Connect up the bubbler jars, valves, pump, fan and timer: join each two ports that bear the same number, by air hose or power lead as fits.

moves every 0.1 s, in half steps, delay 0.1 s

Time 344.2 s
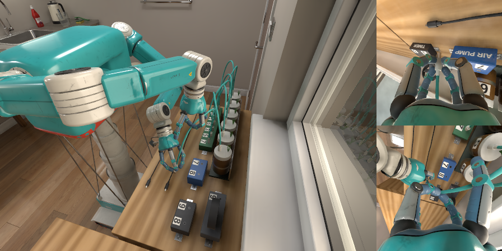C541 R501604368494600498573503432000t500494613i575500622m500508613r425500622e451544321 L486645355527575440487565575014t500513624i515500624m500485624r485500623e481604458

Lt500499500i494500500m500501500r505500500
Lt500500499i499500499r505500500
Lt500494497i492500496m500508496r506500497
Lt500485492i481500488m500521488r518500489
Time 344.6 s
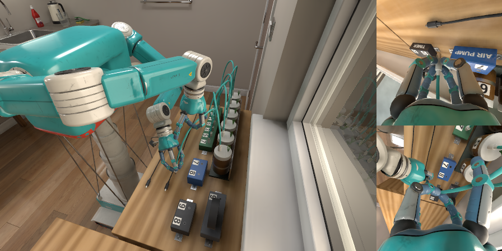C541 R501604368494600498573503432000t500494613i575500622m500508613r425500622e451544321 L485645355527575440487565575012t500512623i513500624m500486624r488500624e481604458

Lt500479487i472500480m500529480r526500480
Lt500484490i477500485m500524485r521500485
Lt500485491i478500486m500523486r520500486
hold
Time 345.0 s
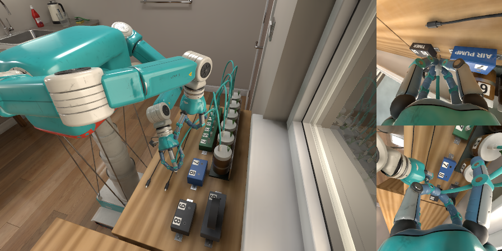C541 R501604368494600498573503432000t500494613i575500622m500508613r425500622e451544321 L485645355527575440487565575008t500509623i511500623m500488623r490500622e481604458

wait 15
Ri501500500m500486489
Rt500503495i506500497m500493493r494500497
Rt500493497i514500492m500504496r488500494
Rt500487499i517500490m500511498r485500491
Rt500487500i511500493m500513500r489500493
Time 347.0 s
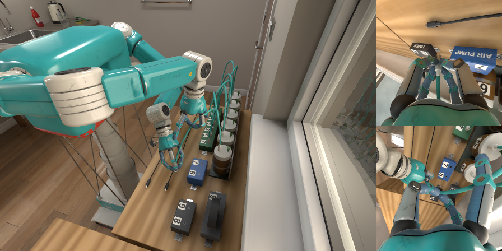C541 R501604368494600498573503432009t500488610i587500616m500511610r414500617e451544321 L485645355527575440487565575008t500509623i511500623m500488623r490500622e481604458

Ri509500493m500510501r489500492
Rt500497500m500504501
Rm500501500
Lt500486492i478499486r521499486
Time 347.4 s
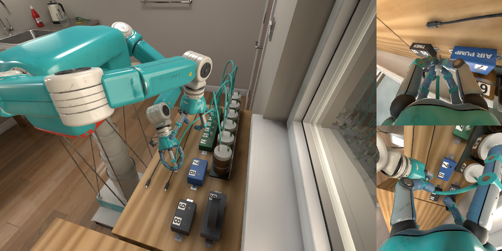C541 R501604368494600498573503432026t500480611i595500609m500520611r404500609e451544321 L485645355527575440487565575008t500509623i511500623m500488623r490500622e481604458

R498496500t500501500 L500496502
R497492495 L501494504502498500500
R493482486 L506490512506496501500
R489470475 L510484519510496500500
R486456462 L516476530516492500500
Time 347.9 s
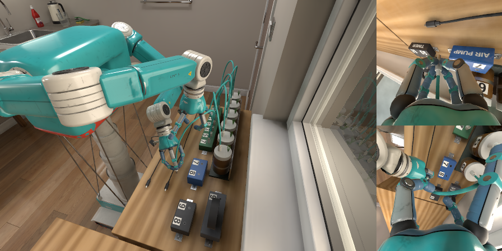C541 R500602366494600498573503432025t500481611i596500609m500519611r404500609e450542319 L487644357527577443485562577008t500509623i511500623m500488623r490500622e482602459

R484444451 L522470540520488500500i478499486r521499486
R483434441 L529466545524486501500i478499486r521499486
R480428434e462462461 L535466545528486502500i478499486r521499486
R478428434 L541476536528486502500i478499486r521499486
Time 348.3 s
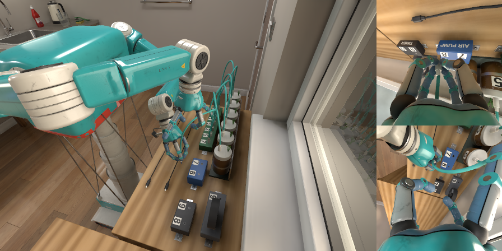C541 R497590354494600498573503432025t500481611i596500609m500519611r404500609e442535310 L492638366531585458478549584008t500509623i511500623m500488623r490500622e486595459

R477434437498496500500 L546486523524486501500i478499486r521499486
R477446448497492497500 L547498509520490502500i478499486r521499486
R477460458495488495500 L548508496516492502500i478499486r521499486e496474470
R476476472493482494500 L543520489512494501500i478499486m501523486r521499486
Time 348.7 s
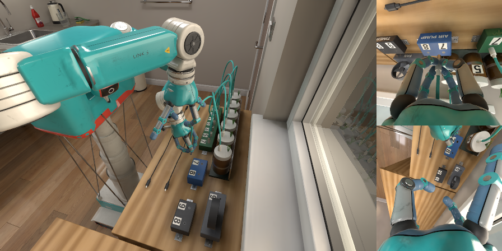C541 R492578342496600496576501435025t500481611i596500609m500519611r404500609e434530303 L503637370532592476469534589008t500509623i511500623m500488623r490500622e487589454

R475488484492476492500 L536526486508496500500i478499486m501523486r521499486
R479498493492478492500 L527526490i478499486m501523486r521499486
R482500498494480492500 L518518492i478498486m501523486r521499486
R488500499495486495500 L509514496i478498486m501523486r521498486
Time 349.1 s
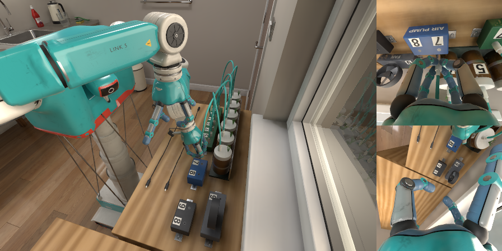C541 R488576339502600490585493447025t500481611i596500609m500519611r404500609e430529299 L510643368533593482467529590008t500509623i511500623m500488623r490500622e484589448

R492500500498492498500 L504508499i478498486m501523486r521498486
R496500501500496498500 L500502500i478498486m501523486r521498486
Li478498486m501523486r521498486
Li478498486m501523486r521498486
